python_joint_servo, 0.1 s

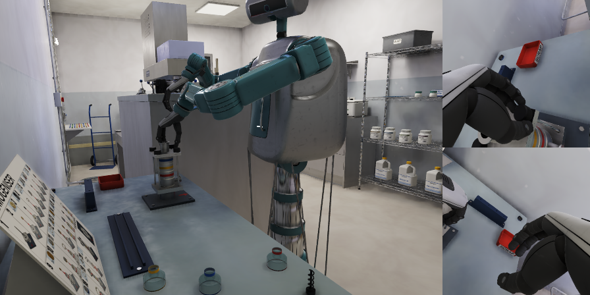R joints 68 60 -53 133 59 -92 59, 418 -231 343, 0 0 -100, 100 8 0, 38, tips 14 20 124, 24 73 125, 7 73 125. L joints 68 9 -81 95 36 -77 59, 457 -75 208, -1 0 -100, -90 44 1, 24, tips 15 -27 124, 23 -66 125, 6 -65 125. Torso joints 449. Base. Camera 490 1068 393, -20 -96 -18, -98 21 -3
right.servo_j([1.180, 1.047, -0.918, 2.329, 1.024, -1.600, 1.027])
right.gripper.move(0.038)
right.move_thumb(0.014, 0.020, 0.124)
right.move_index(0.024, 0.073, 0.125)
right.move_middle(0.007, 0.073, 0.125)
left.servo_j([1.193, 0.150, -1.412, 1.662, 0.628, -1.341, 1.024])
left.gripper.move(0.024)
left.move_thumb(0.015, -0.027, 0.124)
left.move_index(0.023, -0.066, 0.125)
left.move_middle(0.006, -0.065, 0.125)
torso.move(0.449)
base.move(0.000, 0.000, 0.000)

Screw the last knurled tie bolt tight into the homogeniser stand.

right.servo_j([1.181, 1.048, -0.917, 2.327, 1.027, -1.600, 1.026])
right.move_thumb(0.015, 0.020, 0.124)
left.servo_j([1.173, -0.029, -1.412, 1.547, 0.476, -1.707, 1.501])
left.gripper.move(0.015)
left.move_thumb(0.015, -0.032, 0.124)
left.move_index(0.023, -0.063, 0.125)
left.move_middle(0.006, -0.060, 0.125)
torso.move(0.448)
